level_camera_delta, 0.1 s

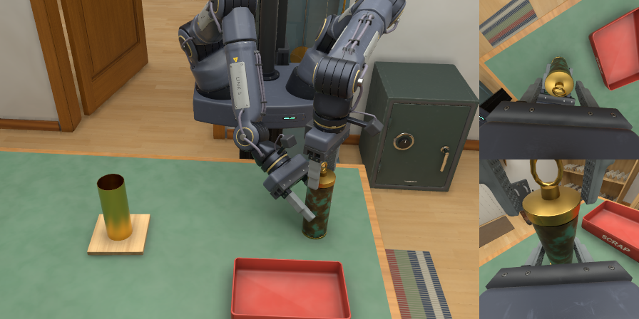R 181 713 798, 66 47 -59, -67 0 -74, 55. L 181 617 799, 0 100 0, -58 0 -81, 67. Base. Camera 1623, 1 59 81, 100 -1 0

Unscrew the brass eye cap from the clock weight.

R500500500500500500494 L500500500500557500500 B500500500
